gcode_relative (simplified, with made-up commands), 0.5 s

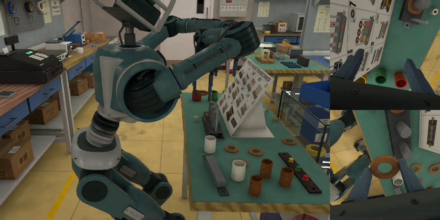R 318 38 179, -5 -17 -99, 97 -25 0, 51. L 490 196 198, 0 0 -100, -96 27 0, 74. Base. Camera -86 -971 525, 22 90 -37, 97 -24 0

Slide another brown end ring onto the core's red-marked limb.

T1 G91 G1 X33.7 Y-31.7 Z-16.2 A0.0 B0.0 C0.0 S46.0
